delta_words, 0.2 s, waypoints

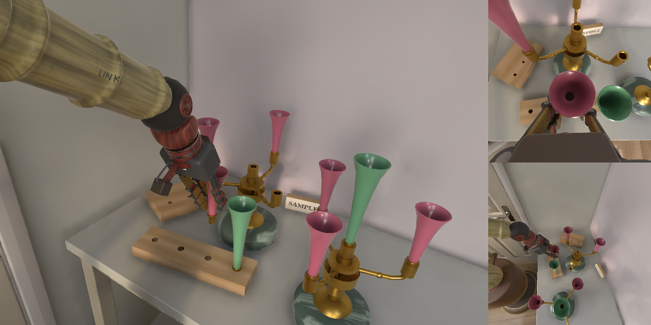R -40 404 579, 25 89 39, 88 -5 -47, 25. Base. Camera 579, 3 47 88, 100 -7 0

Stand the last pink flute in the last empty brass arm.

R right 6 up 47 away 22 cw 2 close 6 B500500500
